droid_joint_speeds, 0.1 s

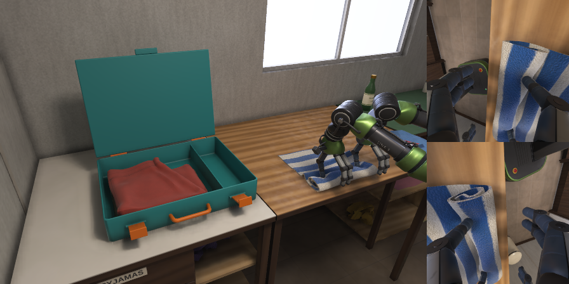R joints -38 37 70 -18 -94 -128, 553 145 48, -30 10 -95, -91 28 31, 86, tips 0 -53 146, 12 50 147, -12 50 147. L joints 9 27 87 10 -94 156, 605 305 48, -30 9 -95, 91 -28 -31, 85, tips 0 52 146, 12 -50 147, -12 -50 147. Torso joints 555. Base. Camera 252 1156 620, 68 -58 -46, -65 -76 -1

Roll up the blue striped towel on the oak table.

[-0.05, -0.06, 0.22, -0.16, -0.04, -0.01, 0.36, 0.000, -0.027, 0.005, 0.000, 0.010, 0.000, 0.000, 0.020, 0.000, 0.03, -0.01, 0.11, 0.08, -0.04, 0.01, 0.34, 0.000, 0.000, 0.000, 0.000, 0.000, 0.000, 0.000, 0.000, 0.000, 0.000, 0.000, 0.000, 0.00]
